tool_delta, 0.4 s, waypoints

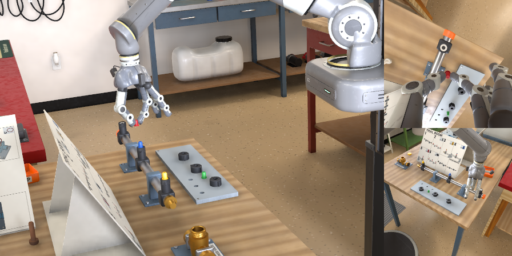R -219 600 1916, 1 100 0, 78 -1 63, 8, tips 0 -17 176, 30 101 173, 0 14 178, -30 103 173. Base. Camera 735, -2 32 95, 100 7 0

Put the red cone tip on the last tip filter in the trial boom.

R555489480501501500492t500504498i500500500m500491497r500500500 B500500500
